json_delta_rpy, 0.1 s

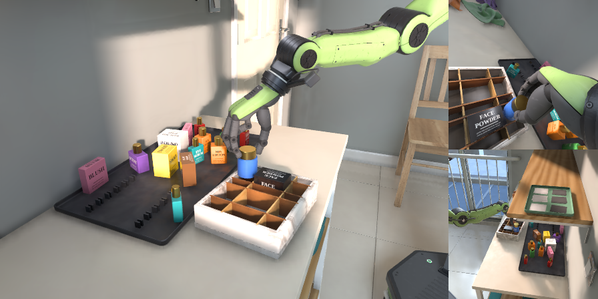R 732 -323 896, 3 2 -100, 92 -39 1, 31, tips 15 23 124, 24 69 126, 7 69 125, -10 43 56. Base. Camera 1137 182 1189, -51 -75 -41, -82 57 -1

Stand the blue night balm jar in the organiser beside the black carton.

{"arm": {"position": {"x": 0.6, "y": -0.1, "z": -2.3}, "rotation": {"roll": 0.1, "pitch": 0.0, "yaw": 0.3}, "grip": 0.17}}
